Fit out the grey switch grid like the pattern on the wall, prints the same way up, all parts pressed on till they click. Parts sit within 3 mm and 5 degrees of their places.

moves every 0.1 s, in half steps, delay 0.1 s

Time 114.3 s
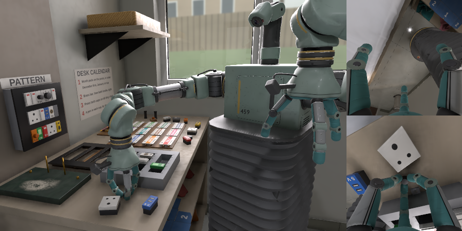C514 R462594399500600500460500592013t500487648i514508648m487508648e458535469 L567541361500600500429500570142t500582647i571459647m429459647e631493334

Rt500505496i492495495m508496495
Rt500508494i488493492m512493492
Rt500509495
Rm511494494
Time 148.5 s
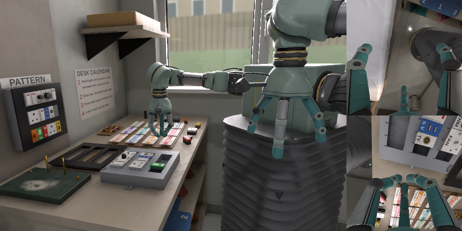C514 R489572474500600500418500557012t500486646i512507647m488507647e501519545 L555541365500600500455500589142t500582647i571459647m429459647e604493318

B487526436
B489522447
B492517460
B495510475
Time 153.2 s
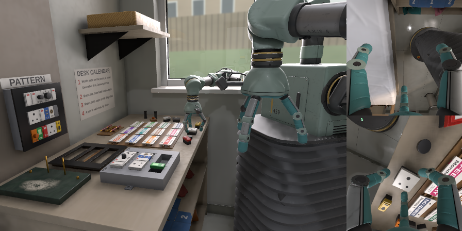C514 R523590541500600500404500529070t500457647i537522647m463522647e577527586 L548541370500600500474500597142t500582647i571459647m429459647e589493314

Rt500505500i496497500m504497500
Rt500505500i495497500m505497500
Rt500505500i495497500m505497500
Rt500505500i495497500m505497500
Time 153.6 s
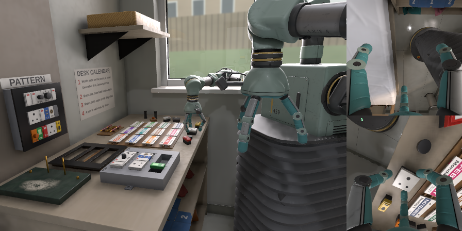C514 R523590541500600500404500529057t500464647i532518647m468518647e577527586 L548541370500600500474500597142t500582647i571459647m429459647e589493314

Rt500505500i498499500m502499500
Rt500505500i499500500m501500500
Rt500505500
Rt500505500
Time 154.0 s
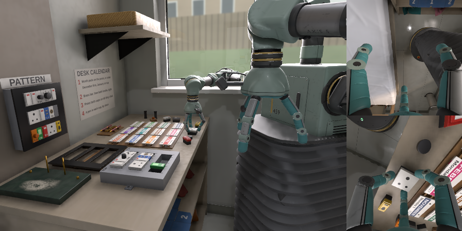C514 R523590541500600500404500529051t500470647i531517647m469517647e577527586 L548541370500600500474500597142t500582647i571459647m429459647e589493314

Rt500505500
Rt500502499i496498499m504498499
Rt500504498i491495497m509495497
Rt500507497i487492496m513493496
Rt500508497i487493496m513493496
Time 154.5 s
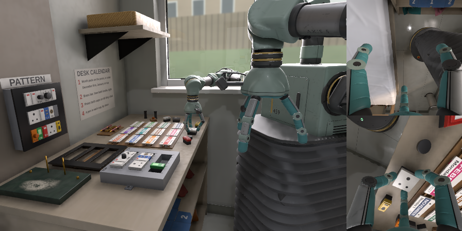C514 R523590541500600500404500529046t500474646i530516647m470516647e577527586 L548541370500600500474500597142t500582647i571459647m429459647e589493314

Ri487494496
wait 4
R501496498
hold
hold
R503482497
R502466493
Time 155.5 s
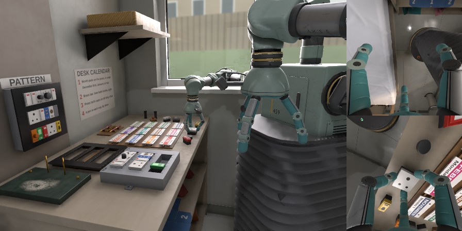C514 R523590541500600500404500529046t500474646i530516647m470516647e577527586 L548541370500600500474500597142t500582647i571459647m429459647e589493314

R496434480500506500500
R489408462500516500500
R474408426500532500500i487495496m513495496
R464426392500548500500
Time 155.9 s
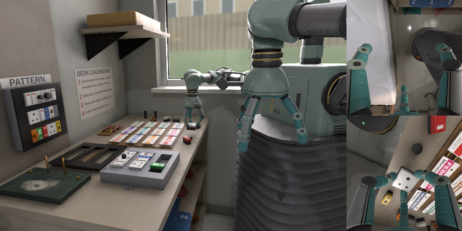C514 R522579536500600500407500536046t500474646i530516647m470516647e572526584 L548541370500600500474500597142t500582647i571459647m429459647e589493314

R453454360500562500500e348474436
R445476341500570500500e332474416
R442490331500574500500e328478398
R441494328500578500500e335484384
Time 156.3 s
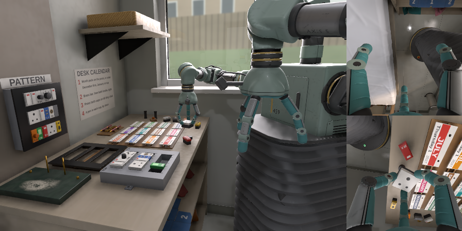C514 R513573514500600501424500565046t500474646i530516647m471516647e548522574 L548541370500600500474500597142t500582647i571459647m429459647e589493314

R443496327498578501500
R443498325498578501500
R443498325499578502500
R441498326499578502500
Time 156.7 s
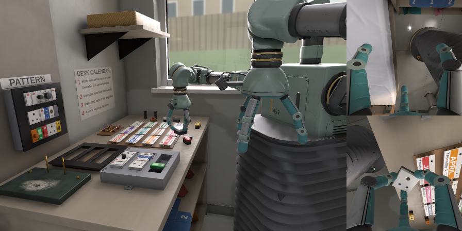C514 R504573487501600501456500590046t500474646i530516647m471516647e525521553 L548541370500600500474500597142t500582647i571459647m429459647e589493314

R441496326499580502500
R443496327498578501500
R444496331498576501500
R448498342498570501500
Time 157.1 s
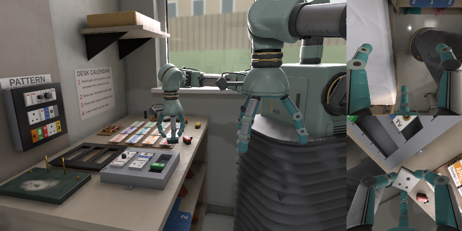C514 R494573460501600500496500600046t500474646i530516647m471516647e511523528 L548541370500600500474500597142t500582647i571459647m429459647e589493314

R457508369501560502500
R466516399501546502500
R480524437499530502500
R489526468
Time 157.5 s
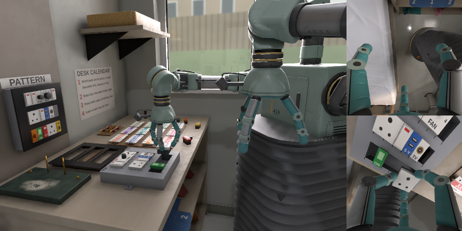C514 R488575442500600501524499597046t500474646i530516647m471516647e506525509 L548541369500600500474500597142t500582647i571459647m429459647e589493314

R497518488
hold
hold
R502500501500500500500
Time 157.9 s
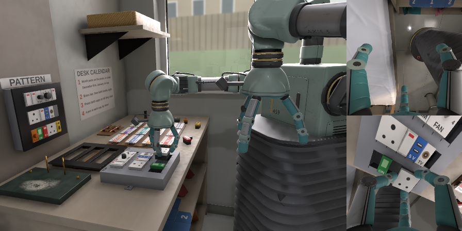C514 R487578440500600500527500596046t500474646i530516647m471516647e506527508 L548541370500600500474500597142t500582647i571459647m429459647e589493314

R502498501
Ri486496496m514496496
hold
hold
hold
R501498504
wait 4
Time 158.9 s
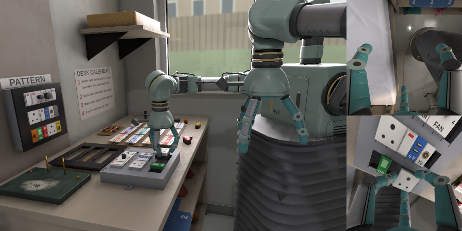C514 R487578441500600500527500596046t500475646i529517647m471517647e506527508 L548541370500600500474500597142t500582647i571459647m429459647e589493314

R502498501
R504500499
hold
R504502499
R504508499e500518494
R504514501e499520496
R502520501
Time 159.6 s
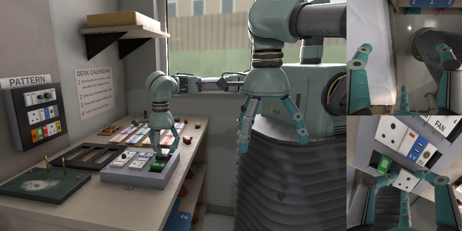C514 R488579440500600500527500596046t500475646i529517647m471517647e506528508 L548541370500600500474500597142t500582647i571459647m429459647e589493314

R502522501
hold
hold
hold
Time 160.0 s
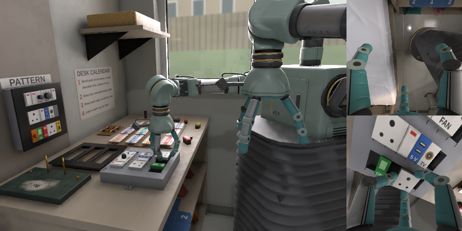C514 R488582440500600500527500596046t500475646i529517647m471517647e506530508 L548541370500600500474500597142t500582647i571459647m429459647e589494314

hold
Rt500505498i489497497m510496497
R501498502t500502499i496499499m504499499
Rt500499500i501500500m499500500
Rt500498500i502501500m499501500
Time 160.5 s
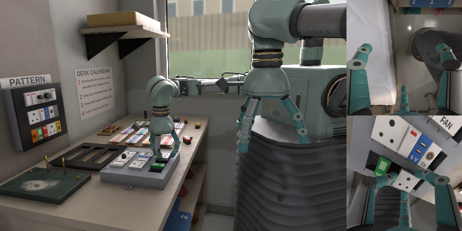C514 R488583440500600500527500596048t500474646i530517647m469517647e506531508 L548541370500600500474500597142t500582647i571459647m429459647e589494314

Rt500496500i503501500m498501500
R502498501t500496500i503502500m497502500
Rt500490501i504503500m495503500
Ri501501500m498502500
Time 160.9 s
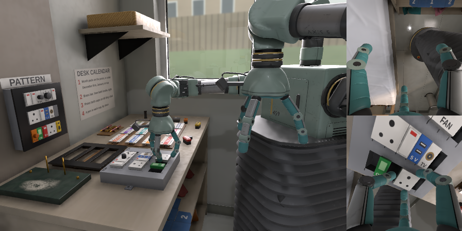C514 R488583440500600500527500596057t500468646i534519647m466519647e506531508 L548541370500600500474500597142t500582647i571459647m429459647e589494314

Rm501500500
hold
R502496501t500499500
R502486501i499500500
R502476501t500505500i496498500m504498500
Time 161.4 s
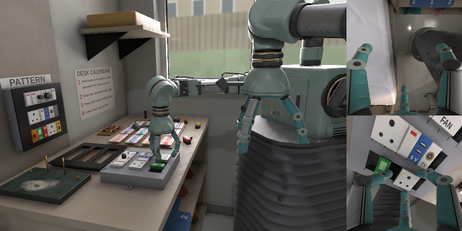C514 R488583440500600500527500596061t500462647i534519647m467519647e506530508 L548541370500600500474500597142t500582647i571459647m429459647e589494314

R501470502t500513500i489494500m511494500
R501472502t500513500i489494500m511494500
R501480504t500513500i489494500m511494500
R502488506t500506500i491494500m505497500
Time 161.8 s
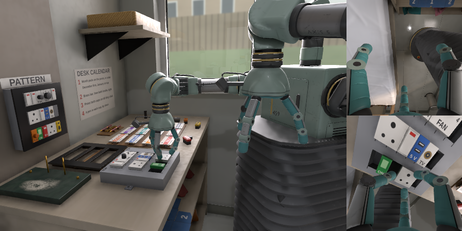C514 R488579440500600500527500596038t500475647i524514647m476514647e506528508 L548541370500600500474500597142t500582647i571459647m429459647e589494314

R503494510t500505500i495497500m505497500
R503496510t500502499i498499499m502499499
Rt500509497i491495496m510494496
Rt500501500i498499500m502499500
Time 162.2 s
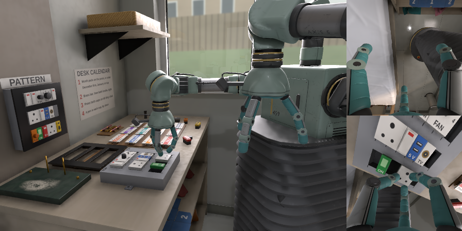C514 R488578441500600500527500596024t500481646i518510646m482511646e506527509 L548541370500600500474500597142t500582647i571459647m429459647e589494314

hold
hold
hold
R501508502t500499500
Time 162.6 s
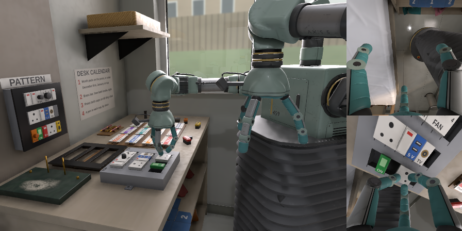C514 R488578441500600500527500596021t500482647i516509647m484510647e506527509 L548541370500600500474500597142t500582647i571459647m429459647e589494314

R501518502
R501528502
R502532501
R502534501
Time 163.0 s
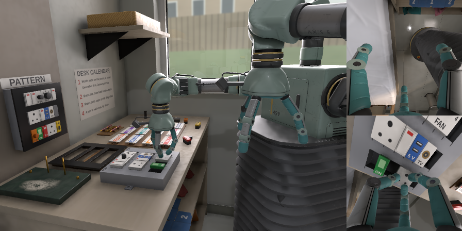C514 R488582441500600500527500596022t500481647i516509647m484510647e506530509 L548541370500600500474500597142t500582647i571459647m429459647e589494314

R502532501
R503534503
hold
Ri501500501
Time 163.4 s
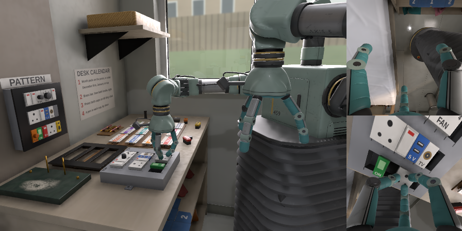C514 R488582441499600499527501596021t500481646i516509646m484510646e506530509 L548541370500600500474500597142t500582647i571459647m429459647e589494314

Rt500503499i496498499m503498499
Rt500508497i490494496m510494496
Rt500514494i483490491m517490491
R504526507t500515493i482489489m517489489
R505510511t500508497i493496495m507496495
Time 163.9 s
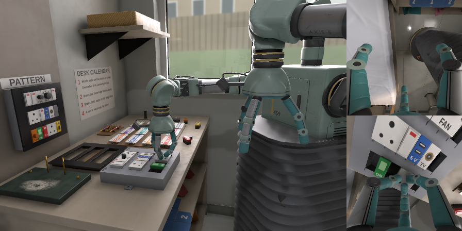C514 R487583440499600498526502596000t500489642i506503641m494503641e506531509 L548541369500600500474500596142t500582647i571459647m429459647e589494314

R504490513t500494503i506505503m494504503
R504476513t500483505i518511506m483511506
R505466511t500481505i518511506m483511506
R509468518502494499500t500484504
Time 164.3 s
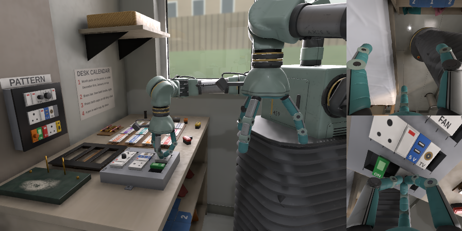C514 R488582442500600500527500596021t500480645i515508645m485508644e506529510 L548541370500600500474500597142t500582647i571459647m429459647e589494314

R519478536500488500500t500495501
R534490573500478500500
R547496609500466500500t500502500
R561496643500458500500e541498640
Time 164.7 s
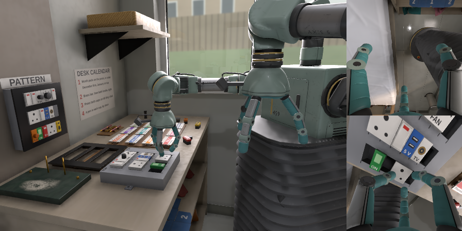C514 R490579448500600500520500598040t500471647i524514647m476514647e508527519 L548541369500600500474500597142t500582647i571459647m429459647e589494314

R571498663500450500500t500501500e559500658
R576498674500448500500
R577498678500446500500
R576498674502446499500
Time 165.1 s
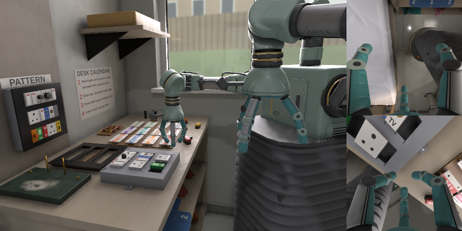C514 R500579472499600500494500600039t500472647i524514647m476514647e518527544 L548541370500600500474500597142t500582647i571459647m429459647e589494314

R574500666502448499500
R565508644501456498500
R552516614501464498500
R534524573501476498500
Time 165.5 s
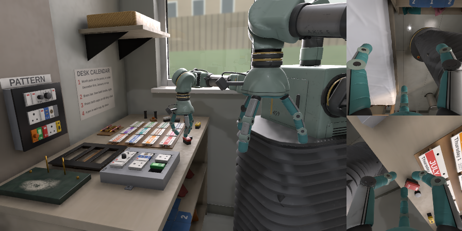C514 R511579497499600500468500595039t500472647i524514647m476514647e536526565 L548541370500600500474500597142t500582647i571459647m429459647e589494314

R521528542
R509520518500494500500
R506512507
hold
